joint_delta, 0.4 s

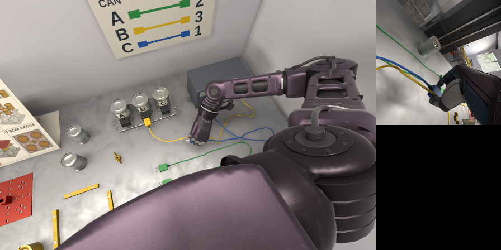R joints 47 62 -85 111 104 -59 -124, 291 -150 86, 18 32 -93, -86 51 1, 10, tips 11 23 104, 13 54 105, 6 38 53, -8 35 48, -18 35 43. Torso joints 827. Base. Head -26 65. Camera 105 -30 676, 38 -18 -91, -43 -90 0

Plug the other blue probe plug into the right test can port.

R512494495514478616664490t506538480i508462478m500500500r500499501l501499501 B500500500
